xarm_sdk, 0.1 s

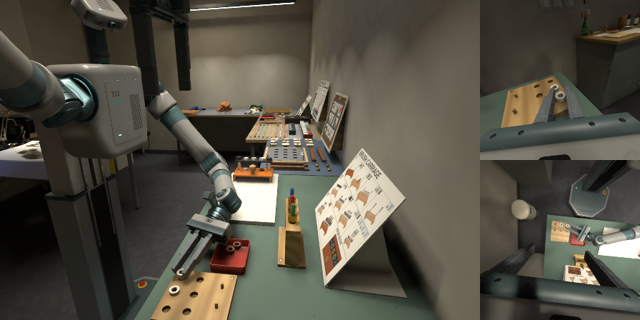R 463 -348 512, 0 0 -100, 0 100 0, 128. L 415 -293 42, -29 -89 -35, -95 30 0, 25. Base. Camera 698 -831 528, -20 93 -30, 98 20 -3
right.set_servo_cartesian([462.8, -348.1, 511.7, -180.0, -0.1, 180.0])
right.set_gripper_position(850)
left.set_servo_cartesian([415.5, -293.2, 41.9, 179.7, -69.2, -107.5])
left.set_gripper_position(163)
base.move(0.0, 0.0, 0.0)

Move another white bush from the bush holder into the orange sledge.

right.set_servo_cartesian([462.9, -347.9, 511.7, -179.9, -0.1, 180.0])
left.set_servo_cartesian([416.3, -272.5, 81.8, 180.4, -68.8, -108.1])
left.set_gripper_position(0)
